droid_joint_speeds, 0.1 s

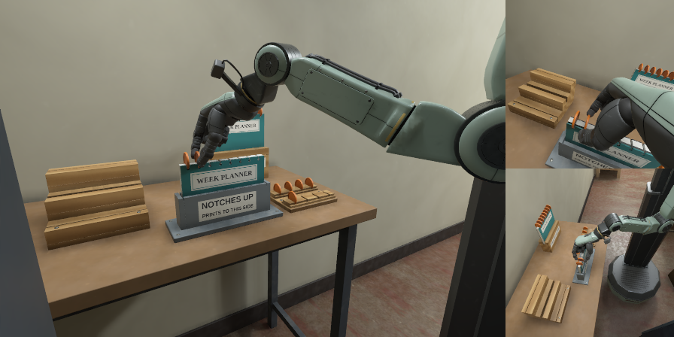R joints 59 0 115 -5 -65 39, 377 -464 976, 42 -12 -90, -2 -99 12, 19, tips 20 30 149, 20 81 150, 9 54 75, -14 51 67. Torso joints 741. Base. Camera 556 127 1112, -45 -85 -27, -88 47 -1

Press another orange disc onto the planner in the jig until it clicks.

[-0.01, -0.02, -0.01, -0.01, 0.03, 0.01, 0.97, 0.004, 0.052, -0.020, 0.009, -0.056, -0.023, 0.000, 0.000, 0.000, 0.000, 0.000, 0.011, 0.000, 0.000, 0.000, 0.00]
